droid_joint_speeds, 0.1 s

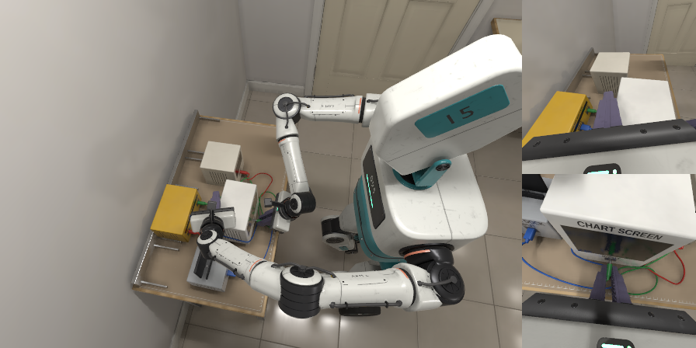R joints 83 14 -107 112 -132 89 116, 447 -37 46, 50 -10 -86, -19 -98 0, 11. L joints 106 7 -142 63 -154 -40 79, 598 -85 165, 9 -81 -57, -99 -11 0, 0. Torso joints 325. Camera 401 360 1142, 4 -47 -88, -100 0 -4

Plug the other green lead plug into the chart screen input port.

[0.01, 0.05, 0.00, -0.04, 0.00, -0.06, -0.08, 1.00, 0.00, 0.00, 0.00, -0.01, 0.00, 0.00, 0.00, 1.00, 0.000]
